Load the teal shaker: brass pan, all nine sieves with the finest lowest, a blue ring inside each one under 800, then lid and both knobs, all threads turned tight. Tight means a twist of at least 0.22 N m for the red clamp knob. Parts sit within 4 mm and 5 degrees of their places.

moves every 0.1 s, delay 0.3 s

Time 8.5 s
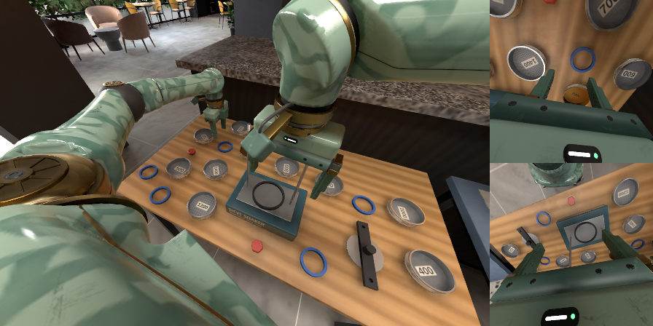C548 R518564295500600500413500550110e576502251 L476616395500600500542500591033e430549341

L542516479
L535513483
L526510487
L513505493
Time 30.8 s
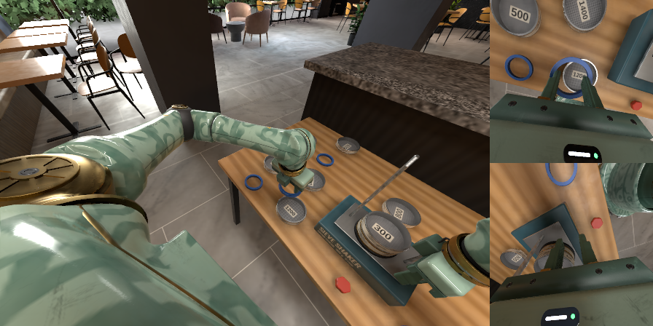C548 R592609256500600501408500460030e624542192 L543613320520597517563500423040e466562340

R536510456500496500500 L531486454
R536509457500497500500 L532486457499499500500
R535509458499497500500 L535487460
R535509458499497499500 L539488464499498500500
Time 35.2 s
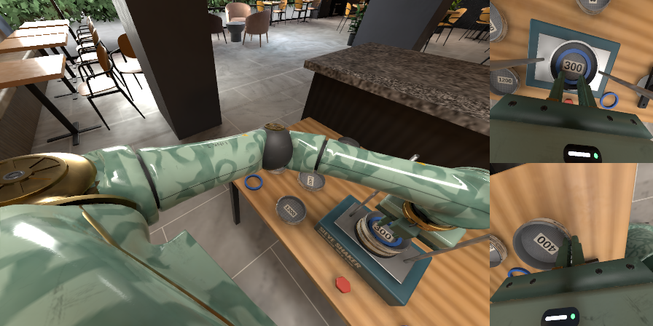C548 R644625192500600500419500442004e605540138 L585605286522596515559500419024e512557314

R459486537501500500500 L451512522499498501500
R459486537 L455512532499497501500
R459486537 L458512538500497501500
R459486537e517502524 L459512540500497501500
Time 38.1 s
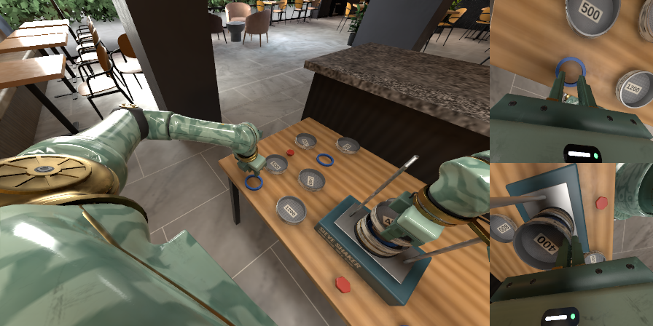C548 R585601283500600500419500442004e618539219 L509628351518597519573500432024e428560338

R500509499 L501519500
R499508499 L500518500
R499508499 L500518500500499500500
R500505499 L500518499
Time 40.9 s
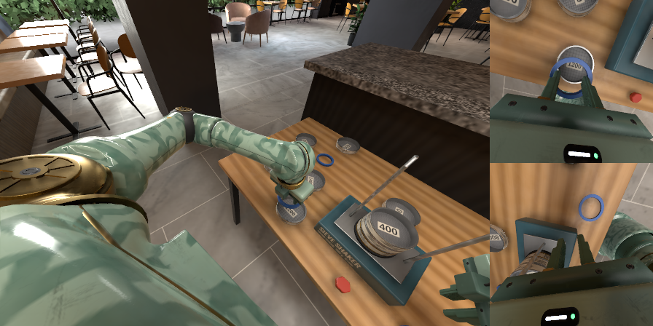C548 R605608250509600497458501409024e624536185 L540615313521596516563500422040e466563340

R554514496500482496500 L537476462
R554514496500481495500 L537475463499499500500
R554514495500481495500 L539476465499497500500
R555513496500481495500 L543478469500497500500
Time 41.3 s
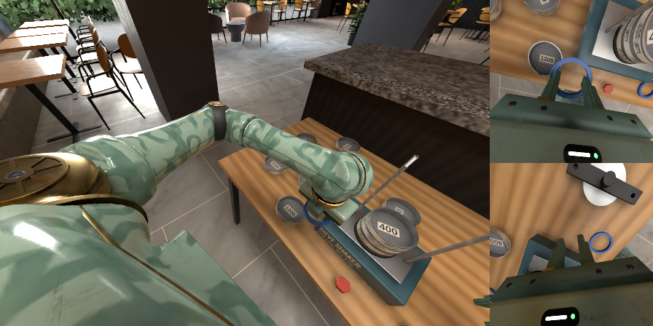C548 R631615247515599500486502401024e623538179 L557604295520597516562500422040e488556334

R554514496500482496500 L547485479500499500500
R553513497500482496500e501504507 L548492491500501500500
R553513498500481495500e501505510 L546501503499503499500
R552512498501482495500 L543507512500505498500
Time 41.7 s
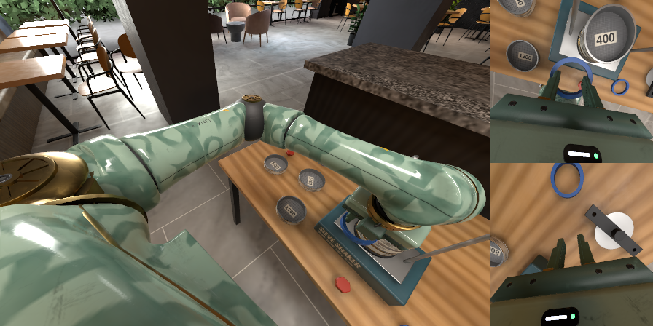C548 R653621246519598504513501401024e623540179 L576597285519597517564501423040e507548322

R544511498501485496500 L536510516500506498500
R533508498500489497500 L528510516500505499500
R518504500500494498500 L516507511500503499500
hold
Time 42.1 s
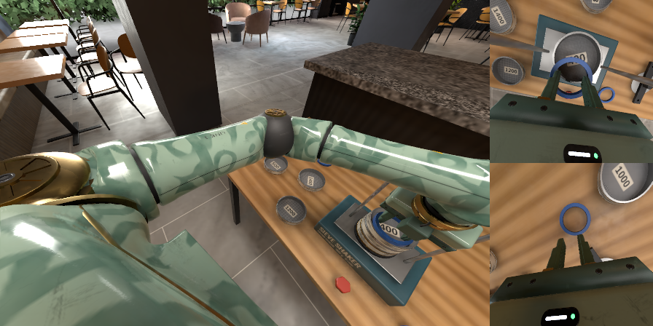C548 R673627244523597509536500407024e623543183 L592599289520597515559500419040e515551312

hold
hold
hold
hold
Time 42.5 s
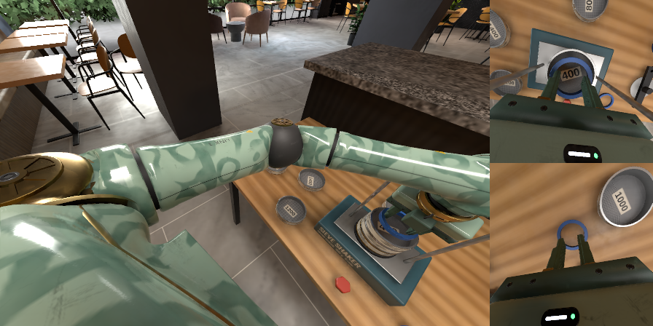C548 R676627244524597510540500408024e624545185 L595600290521597515558500418040e517553309

hold
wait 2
L501507500
L501513499
L501515498
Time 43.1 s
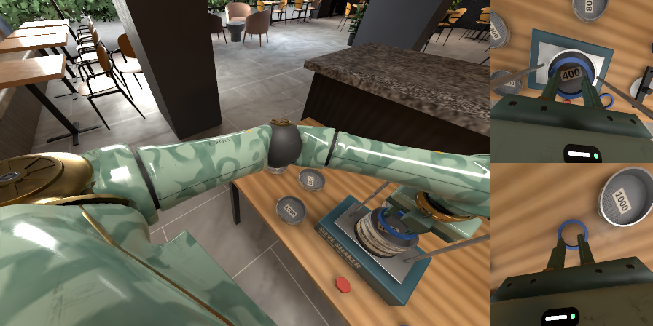C548 R676627244524597510539500408024e623545185 L595601290521597515558500418040e517553310

L500513499
L500512500
L499510500
L500506500
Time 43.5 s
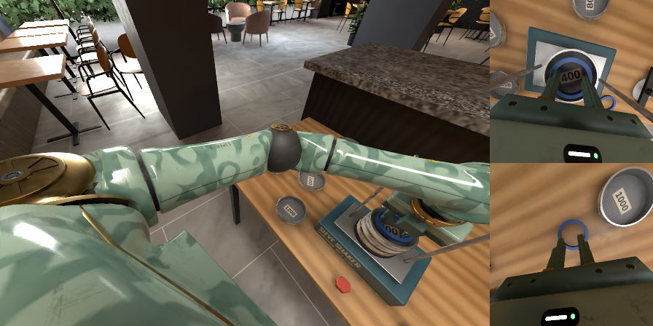C548 R676627245524597510539500408024e623545185 L596607290521597515558500418040e517556308

hold
hold
hold
L499501500500500500497
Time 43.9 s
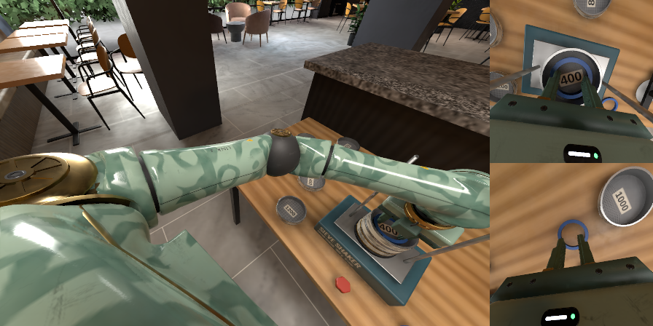C548 R676627245524597510539500408024e624545185 L596609290521597515558500418040e517557308

hold
hold
hold
L500491500500500500493
L500477500
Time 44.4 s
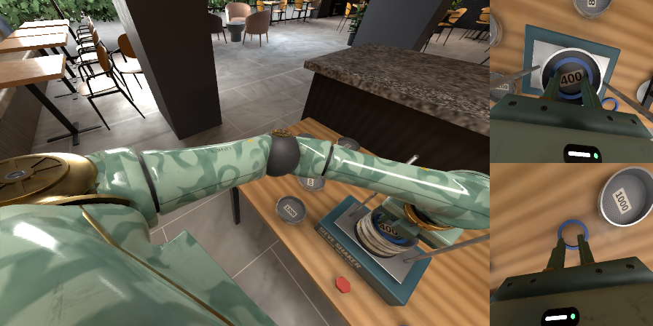C548 R676627245524597510539500408024e623545185 L596609290521597515558500418037e517558308

L494469496499498500500
R499499500 L483471491499494501500
L469480485499489502500
L457490479498484502500
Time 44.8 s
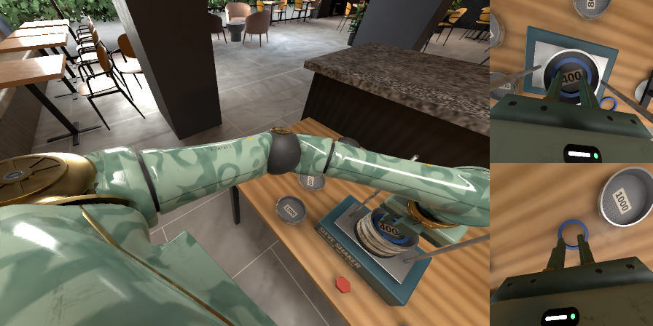C548 R676627245524597510539500408024e623545185 L596604290521597515558500419030e517554309

L452500481498481503500
L453506490497480503500
L458512505497480503500
L464518521497480503500
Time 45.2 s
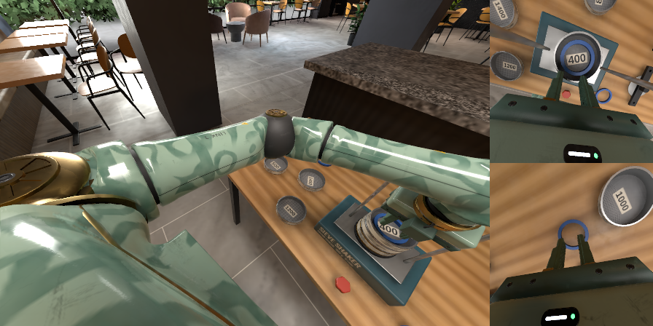C548 R676627245524597510539500408024e623545185 L582597283518597516571499430030e512548316

L469522533497480503500
L471524541496480503500e467515525
L472523545496481502500
L474521548497481501500
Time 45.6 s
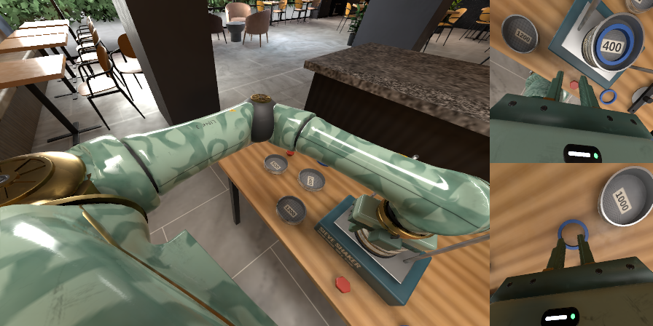C548 R676627245524597510539500408024e624545185 L566602288510598517588499453030e503548326

L474517549497480501500
L474514549497480500500
L475512549497481500500
L474512550497480500500
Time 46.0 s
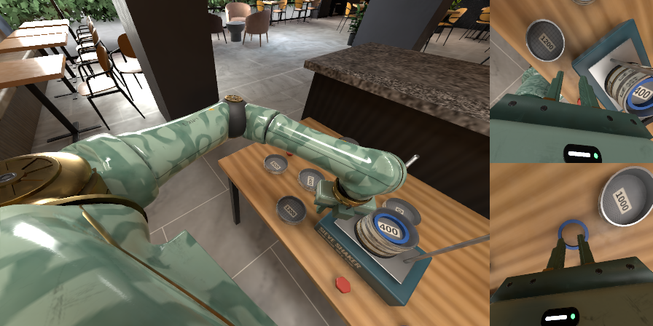C548 R676627245524597510539500408024e624544185 L554612309503599513599499483030e487554335

L474511550497480500500
L475510550497481499500
L475511551497481499500
L475511550497481499500
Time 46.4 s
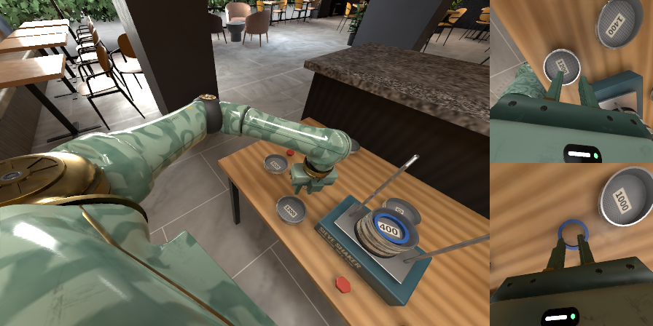C548 R676627245524597510539500408024e624544185 L544617327501600509600498508030e472556340

L474511550497480500500
L475511550497480500500
L478509545497482500500
R500500500 L482508535498486500500
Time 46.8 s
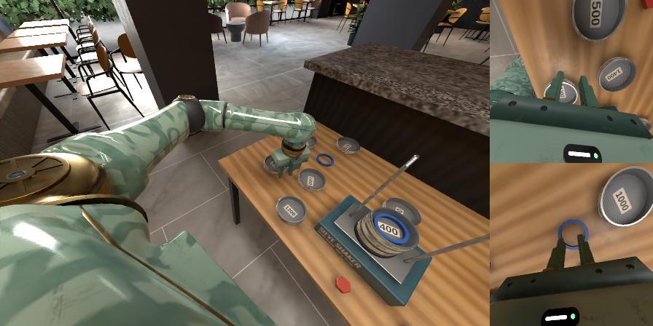C548 R676627245524597510539500408024e624544185 L534622348500600504594498535030e461557342

L488504523499491499500
L494502510
hold
L500499500
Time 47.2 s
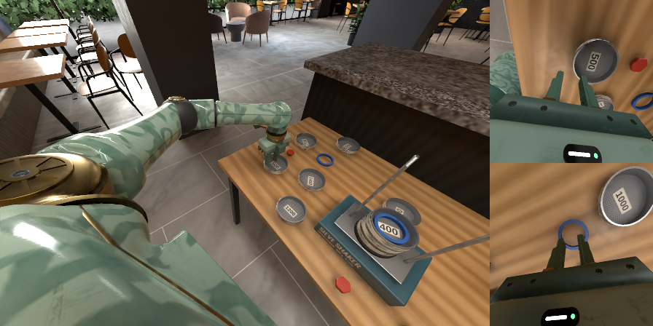C548 R676627245524597510539500408024e624545185 L525626365500600500583500556030e457558342

L500499500
L500505500
L500514499
L501522499
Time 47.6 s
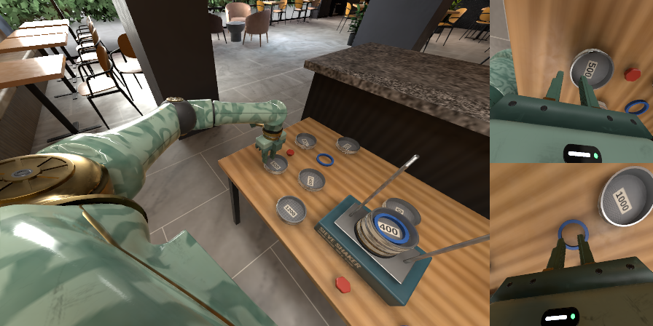C548 R676627245524597510539500408024e623545185 L524626367500600500582500558030e457558342

L501525499
L501524499
L500522499
L500516499
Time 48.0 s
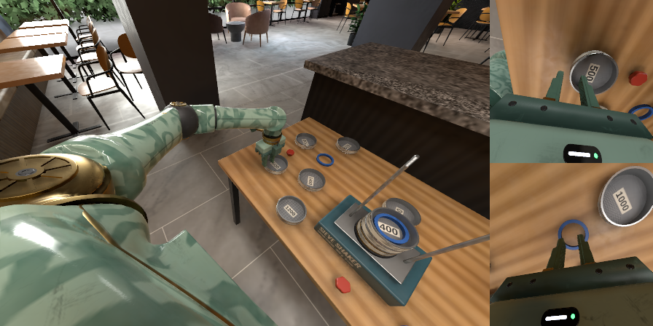C548 R676627245524597510539500408024e623545185 L525634366500600500582500557030e459562341

L500508500
hold
L499499499500499500500
L499499499500499500470
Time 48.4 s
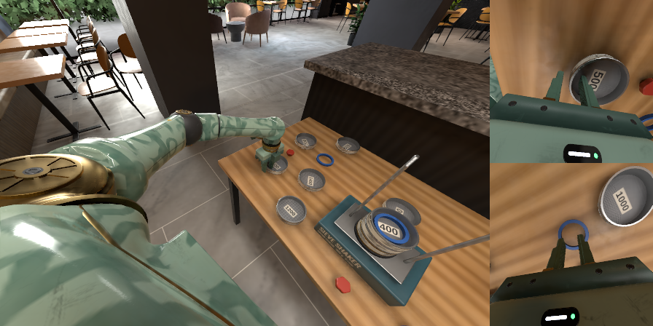C548 R676627245524597510539500408024e623545185 L525641366500600500582500557030e460566339

L500499500
hold
hold
L500490499
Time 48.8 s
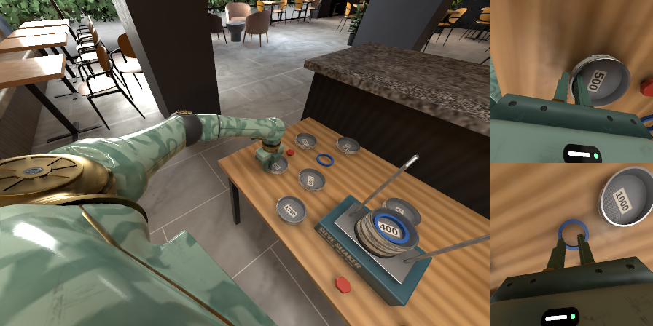C548 R676627245524597510539500408024e624545185 L525641366500600500581500558004e460566340

L500474497
L505463487
L512463471
L518469457
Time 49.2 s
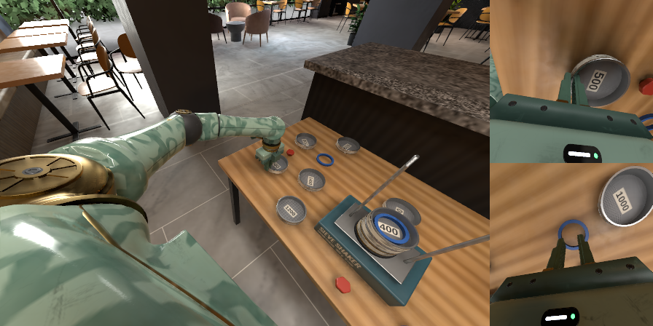C548 R676627245524597510539500408024e623545185 L525634365500600500581500558004e459564340

L520475450
L521477447
L521477447
L521478448
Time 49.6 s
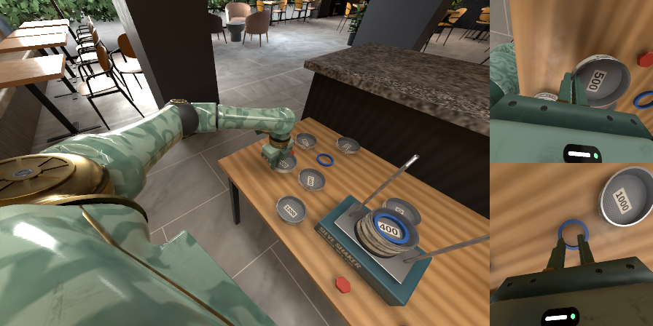C548 R676627245524597510539500408024e623545185 L532623348500600501581500558004e460558342

L521477447
L520478447
L519478447
L519478447
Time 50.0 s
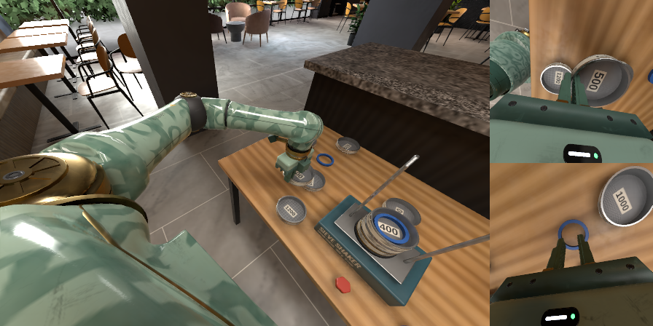C548 R676627245524597510539500408024e623545185 L541614327500600501581500558004e469554342

L519477447499501500500
L518476447
L517477447
L520477448
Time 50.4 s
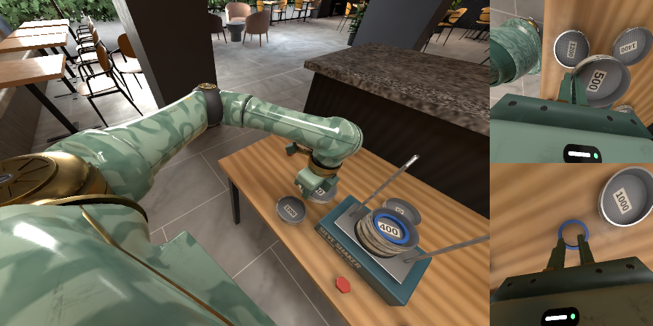C548 R676627245524597510539500408024e623545185 L549605305500600500581500558004e483547338

L524479452
L532482459
L539488470
L544494484
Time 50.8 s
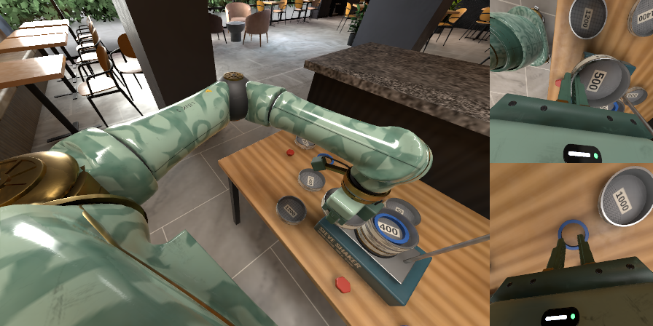C548 R676627245524597510539500408024e624545185 L557597287500600500582500558004e499539330

L546500498
L543504507
L536505511
L525505510
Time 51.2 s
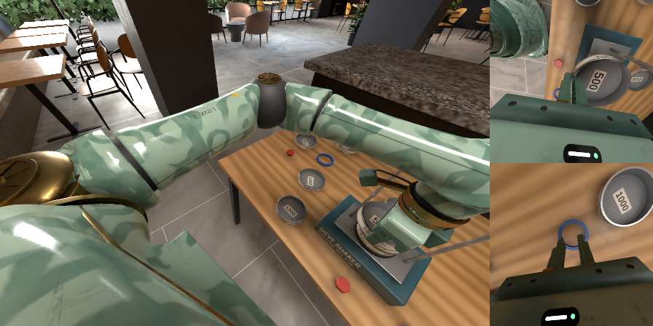C548 R676627245524597510539500408024e623545185 L577594280499600500582501558004e513538317

L512502507
hold
hold
L499500501
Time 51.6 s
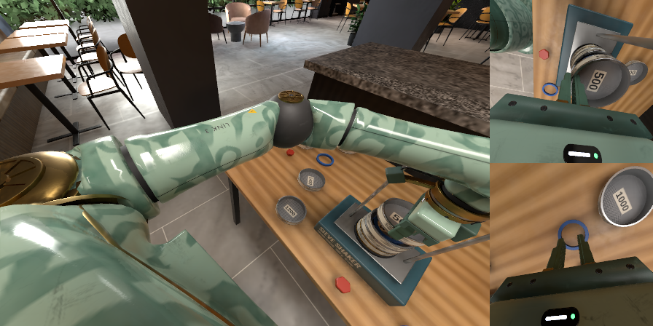C548 R676627245524597510539500408024e623545185 L586596283500600500582500558004e518540309

hold
hold
hold
L500500500
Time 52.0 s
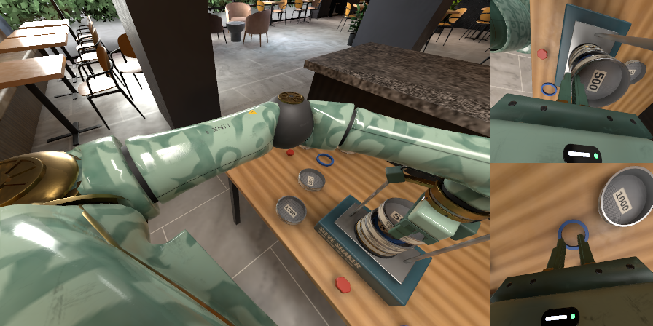C548 R676627245524597510539500408024e623545185 L586596283500600500582500558004e518540310

hold
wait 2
R500506500 L498503500
R500514499 L497508499500500499500
R500518499 L498510499
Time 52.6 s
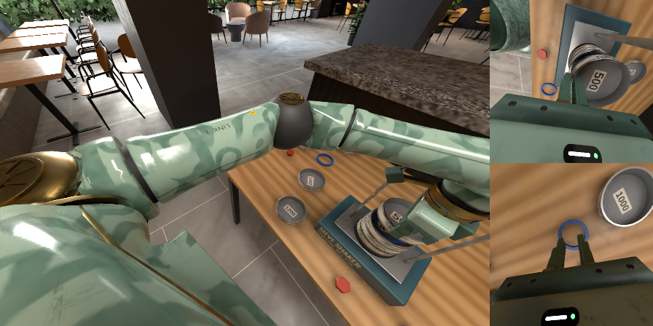C548 R676627245524597510539500408024e623545185 L586596283500600500582500558004e518541310

R500519499 L499509499
R500518499 L499508500
R499518500 L499508499
R500517500 L499505500
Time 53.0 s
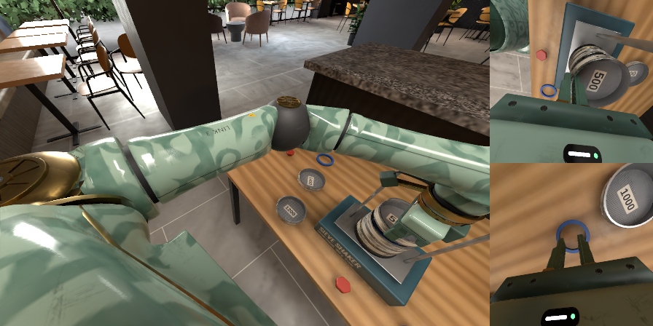C548 R676635245524597510539500408024e623548188 L585601283501600500582499558004e518543310

R500515500
R500509500
hold
hold
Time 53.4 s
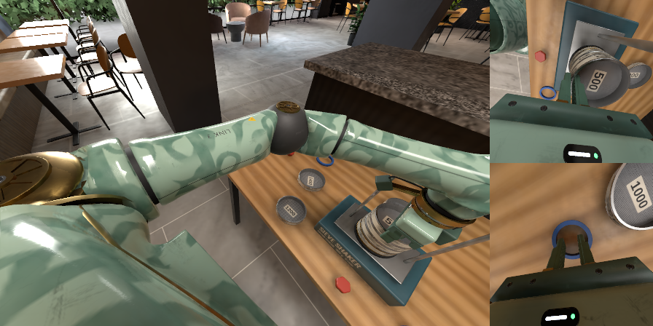C548 R676642245524597510539500408024e622553191 L585603283501600500582499558004e517545310

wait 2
R499499499
L499499499
R500499499
hold
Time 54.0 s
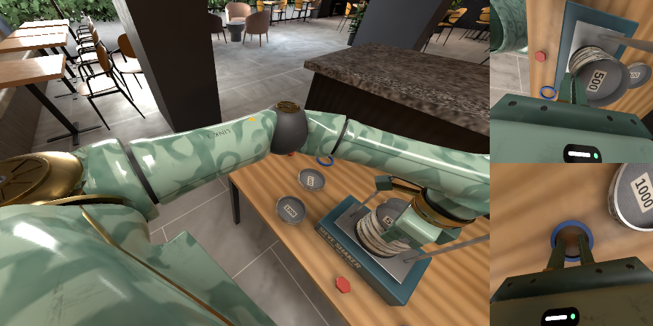C548 R676642244524597510539500408024e622553191 L585603283501600500582499558004e517545310

hold
hold
R499499500500499500520 L500499500500500500514
hold
hold
